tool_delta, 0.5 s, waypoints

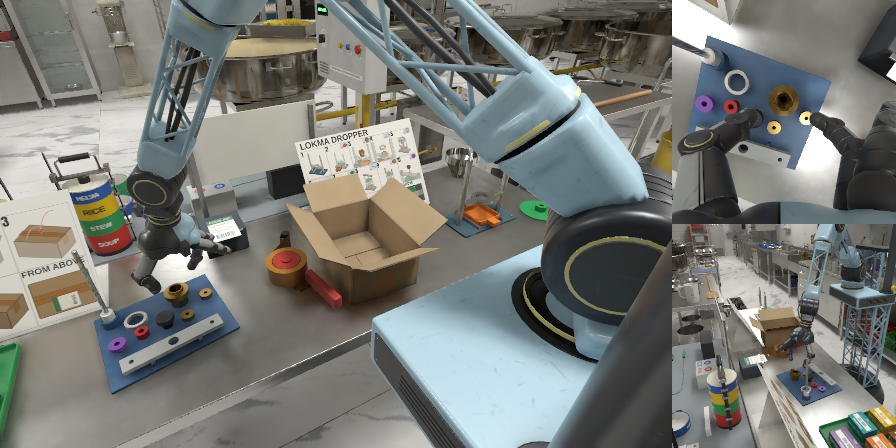R -385 556 637, -22 96 17, 60 0 80, 70, tips 0 -48 175, 30 123 158, 0 46 178, -30 125 157. Camera 1470, -1 56 83, 100 3 0

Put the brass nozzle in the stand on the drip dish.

R501500561500500501501t500500500i500501499m500500500r500500500
